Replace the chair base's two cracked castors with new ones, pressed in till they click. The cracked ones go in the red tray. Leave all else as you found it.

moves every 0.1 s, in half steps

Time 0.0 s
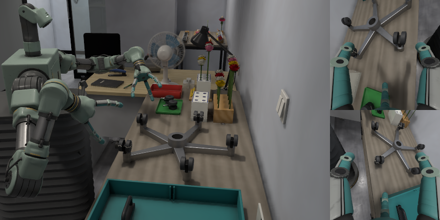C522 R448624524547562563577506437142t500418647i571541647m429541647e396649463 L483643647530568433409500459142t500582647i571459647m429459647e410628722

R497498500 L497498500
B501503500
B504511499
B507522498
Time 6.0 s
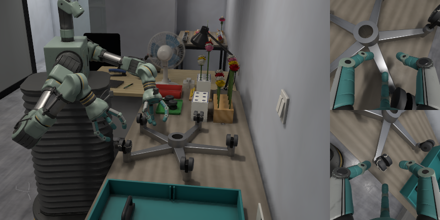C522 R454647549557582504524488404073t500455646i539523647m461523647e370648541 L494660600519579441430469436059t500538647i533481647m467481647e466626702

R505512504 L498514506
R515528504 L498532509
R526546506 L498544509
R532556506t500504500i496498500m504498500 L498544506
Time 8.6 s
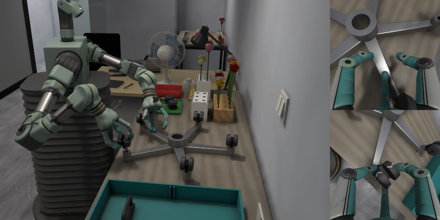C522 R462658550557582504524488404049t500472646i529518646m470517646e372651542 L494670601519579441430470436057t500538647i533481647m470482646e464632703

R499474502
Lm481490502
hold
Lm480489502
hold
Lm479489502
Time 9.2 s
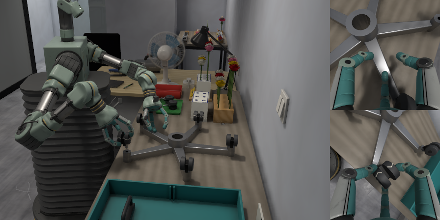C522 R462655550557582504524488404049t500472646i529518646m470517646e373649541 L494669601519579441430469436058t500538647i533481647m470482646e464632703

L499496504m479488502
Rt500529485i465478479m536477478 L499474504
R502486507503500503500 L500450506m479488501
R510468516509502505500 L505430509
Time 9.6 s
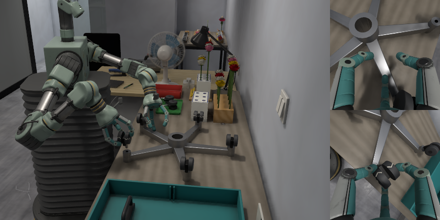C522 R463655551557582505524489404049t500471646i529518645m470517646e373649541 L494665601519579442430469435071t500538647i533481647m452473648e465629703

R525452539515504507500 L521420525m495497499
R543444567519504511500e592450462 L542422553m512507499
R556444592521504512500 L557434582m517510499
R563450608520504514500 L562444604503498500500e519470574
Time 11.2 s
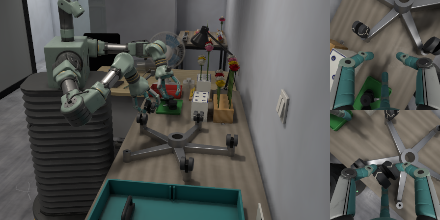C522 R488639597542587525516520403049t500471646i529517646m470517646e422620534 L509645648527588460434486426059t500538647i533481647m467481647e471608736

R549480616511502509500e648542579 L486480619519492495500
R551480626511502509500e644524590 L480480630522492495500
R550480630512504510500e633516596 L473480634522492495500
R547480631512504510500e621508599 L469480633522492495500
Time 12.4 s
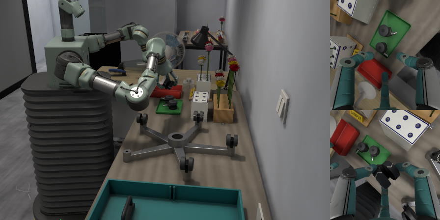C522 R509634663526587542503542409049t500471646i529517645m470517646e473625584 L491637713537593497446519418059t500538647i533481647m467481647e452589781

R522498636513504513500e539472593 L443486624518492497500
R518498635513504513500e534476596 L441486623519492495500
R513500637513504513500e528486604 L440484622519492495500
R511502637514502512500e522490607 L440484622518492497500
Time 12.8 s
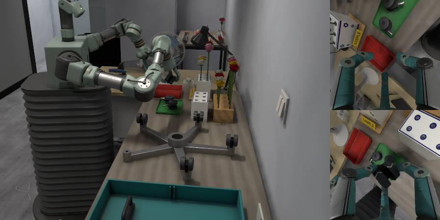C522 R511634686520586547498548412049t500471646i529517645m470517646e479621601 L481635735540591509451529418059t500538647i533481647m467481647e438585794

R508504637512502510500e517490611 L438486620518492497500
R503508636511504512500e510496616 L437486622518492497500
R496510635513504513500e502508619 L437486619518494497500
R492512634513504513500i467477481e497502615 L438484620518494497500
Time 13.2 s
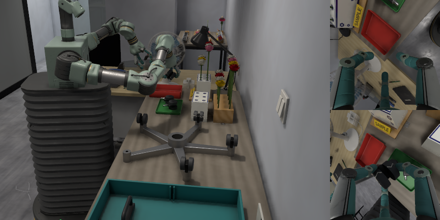C522 R512636710514584552492553416049t500471646i529517645m470517646e481620620 L471633756541589519454538420059t500538647i533481647m467481647e420585806

R486516635513504513500e491500610 L439484619518494497500
R482520634509504511500e486498611 L441482620518492497500
R476524631506502508500e478500610 L441482620518492497500
R469530628505502504500e478490607 L444482620518492497500
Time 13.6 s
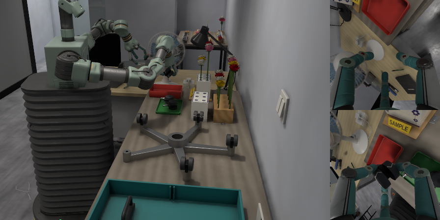C522 R509640733509582556487557418049t500471646i529517646m470517646e479620638 L461631777541586529458547422059t500538647i533481647m467481647e399589814

R464538624e475486599 L449482617517492496500
R458548616e472488589 L456482609515494497500
R456562602e469504581 L468484588513494497500
R459568583t500530485m535475478e470510566 L479488563511496499500
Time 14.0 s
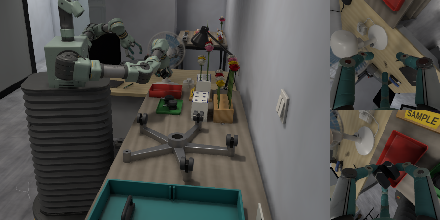C522 R502649753510582556487557419049t500471646i530517646m470516646e474619653 L454628794542583538462553425059t500538647i533481647m467481647e381597817

R471566554e478514544 L489492535
R481554529
R491532508
hold
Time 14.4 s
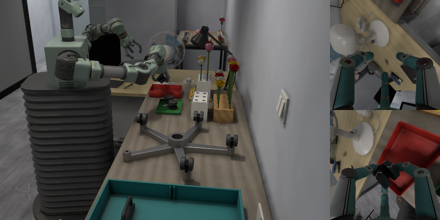C522 R499658758510582556487557419049t500471646i529517646m470516646e471621658 L453628798541582540462555426059t500538647i533481647m467481647e378600817

hold
hold
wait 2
L498496496
R498496493 L500496494
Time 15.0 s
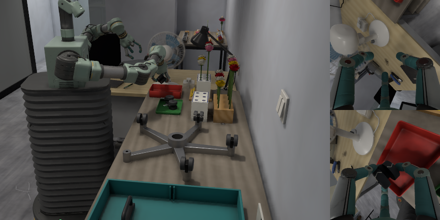C522 R499658758510582556487557419049t500471646i529517646m470516646e471622658 L453628798541582540462555426059t500538647i533481647m467481647e378600817

L498496493
Ri468477481m536475477
L498496496
hold
hold
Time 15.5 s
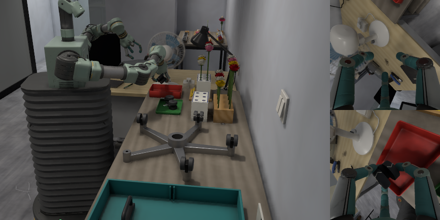C522 R499658758510582556487557419049t500471646i530517645m470516646e472622658 L453628797541582540462555426059t500538647i533481647m467481647e378599817

R500512500
R503530503
R503552505
R502560504
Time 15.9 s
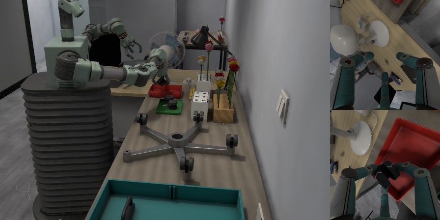C522 R500664758510582556487557419049t500471646i530517645m470516646e471624659 L453628797541582540462555426059t500538647i533481647m467481647e378599817

R502556501
R498548499
R498536499t499529485i468478482
R497528497t499523490i475483488m528481485
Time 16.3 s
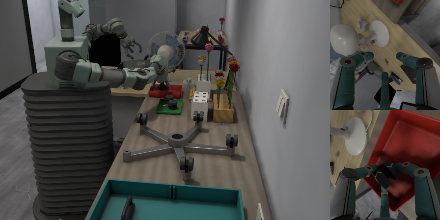C522 R500673759510582556487557419049t500471646i530517646m470516646e469629660 L453628797541582540462555426059t500538647i533481647m467481647e378599817

R497516497t500508498i491494498m510493497
Rt500499500i501500500m499500500
Rt500498500i501501500m498501500
Rt500498500i502501500m498501500
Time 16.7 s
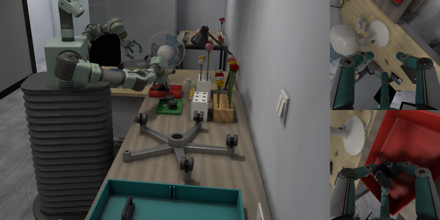C522 R500675759510582556487557419055t500468646i532518646m467518646e468630660 L453628797541582540462555426059t500538647i533481647m467481647e378599817

Rt500497500i502501500m497502500
Rt500492500i505503500m496503500
Rm496503500
Ri502501500m499502500
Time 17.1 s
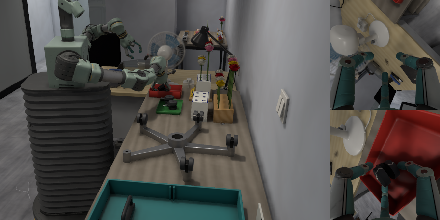C522 R500675759510582556487557419066t500460646i536521646m464520646e468630660 L453628797541582540462555426059t500538647i533481647m467481647e378599817

Ri499500500m501500500
hold
hold
hold
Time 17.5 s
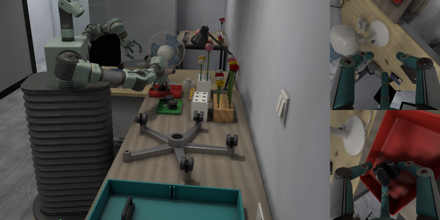C522 R500675759510582556487557419065t500460646i535521646m465520646e468630660 L453628797541582540462555426059t500538647i533481647m467481647e378599817

R498474493
R498448490t500495500i504502500m496502500
R496416486t500487500i512506500m489507500
R493396481499500502500t500483500i515508500m485509500
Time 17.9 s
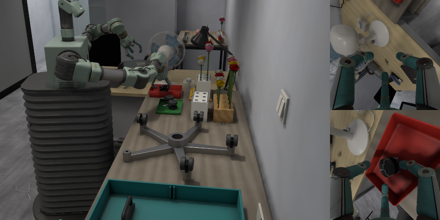C522 R500666758510582556487557419080t500451646i541524646m459524646e470627658 L454628797541582540462555426059t500538647i533481647m467481647e378599817

R492380472493500502500e521428491
R491372464487500503500i506504500
R491370458478498505500m498501500
R488376456472498505500
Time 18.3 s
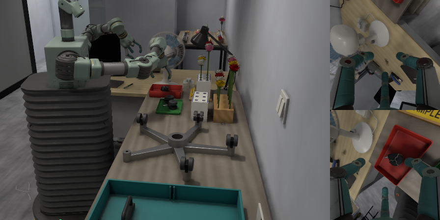C522 R499646752508587549486550415100t500442646i550529646m450529646e474613656 L453628797541582540462555426059t500538647i533481647m467481647e378599817

R488398461474500507500
R490422471481500505500
R494454482
R497476487494500500500
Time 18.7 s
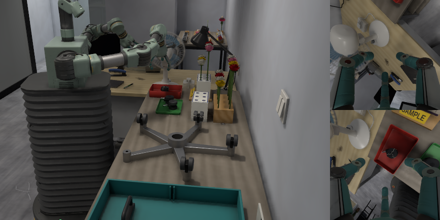C522 R498634747506591540485540410100t500442646i550529647m450529646e473598658 L453628797541582540462555426059t500538647i533481647m467481647e378599817

R498492493
hold
hold
hold
B499499494
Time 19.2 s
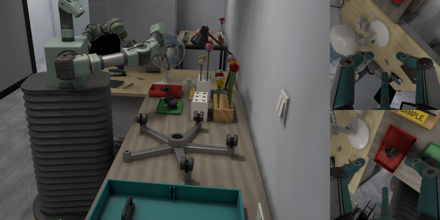C522 R498634747506592539485540409100t500442646i550529647m450529646e473597658 L454628797541582540462555426059t500538647i533481647m467481647e379599817

B498498483
B496497469
B495496458
B494495448
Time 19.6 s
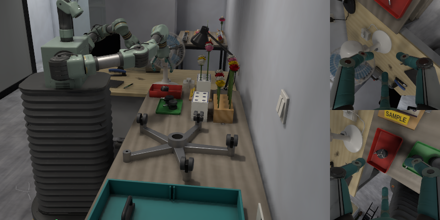C522 R503634733510592538476540411100t500442646i550529647m450529646e470597649 L464628787545582535455555430059t500538647i533481647m467481647e389599815

B493494439
B492493431
B491493426
B490493423
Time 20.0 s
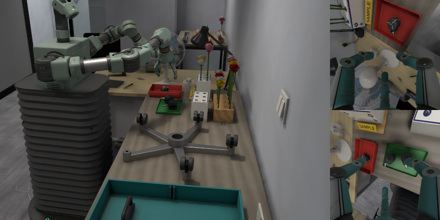C522 R510634702518592535458540418100t500442646i550529647m450529646e461597628 L483628763551582525441555441059t500538647i533481647m467481647e414599807

B490493422
B491493423
B491493427
B492494432
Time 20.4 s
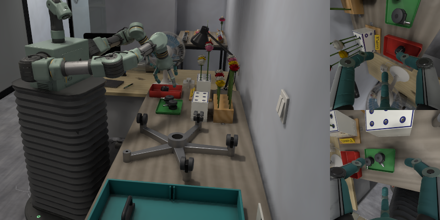C522 R509634668525592531441540430100t500442646i550529647m450529646e445597606 L497628734556582513430555455059t500538647i533481647m467481647e440599791

B493494439
B494495448
B495496459
B496497471
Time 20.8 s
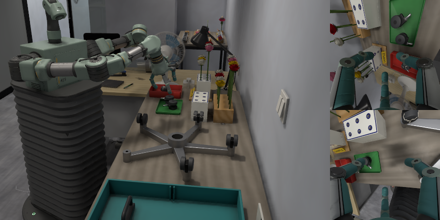C522 R505633646530592527432540439100t500442646i550529647m450529646e432597594 L502628713557582505424555466059t500538647i533481647m467481647e456599777

B498498483
hold
hold
hold
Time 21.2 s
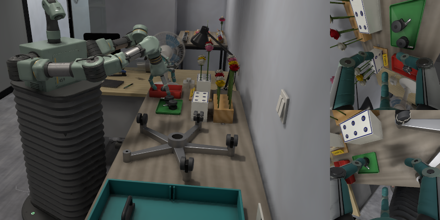C522 R505634644530592526430540440100t500442646i550529647m450529646e429597592 L503628711557582504423555467059t500538647i533481647m467481647e458599774

hold
hold
R495502475500506500500t500504500i498498500m503498500 L505500475497498500500t500502500i502499500m498499500
R496510449498514499500t500513500i490494500m510494500 L516506450494496500500t500507500i506496500m494497500
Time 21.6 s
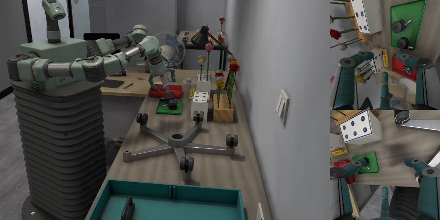C522 R504634642530592525429540441097t500444646i549528647m451528646e429597591 L504628709557582504424555466061t500539647i534481647m466480647e459599774

R488516414498526499500i489494500m511494500 L531512416492492501500t500507500
R480518390498534499500i489494500m511494500 L543514393490490499500
R475516372500540497500t500509500i490494500m510494500 L549514376487488500500
R472516365498544496500t500504500i495497500m505497500 L550514369484488500500
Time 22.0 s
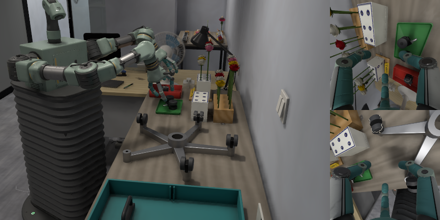C522 R503637624536592518420540456067t500458646i536521647m464521646e424600578 L512631692557582502426553459073t500545647i539478647m462478646e470592762

R481514364500546494500t500515497i482490495m518490495 L549512366483488499500
R492514366500546494500t500504500i498499500m502499500e463526432 L549510366483488499500
R511518368501548493500t500511498i486492497m513492497 L546510367483488499500
R527520371499548492500t500496501i506503502m494503502 L545512365482486500500
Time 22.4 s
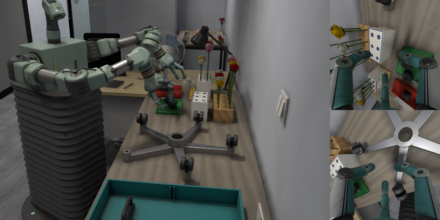C522 R503640601543590508412543479045t500468645i525515645m475515645e418603565 L521633669557582499429548448073t500545647i539478647m462478646e482588742

R547526378501548490500t500496501 L542514366482486500500
R560532388502548488500 L541516364480486502500
R568544406503546487500t500498501m496502501 L538518365479484500500
R567550423503544487500e528524544 L534524366477482502500
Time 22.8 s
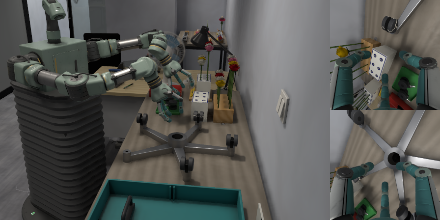C522 R514646582549587496413549504059t500462646i532519646m468519646e418607565 L528636646556583495434541437073t500545647i539478647m462478646e489589722

R552554447502536488500e525522542 L531536372476482501500
R533546470501528490500e517524533 L528546385476482501500e511534397
R513530487 L524550416479484500500e506534424
L521546447482486500500e503530453
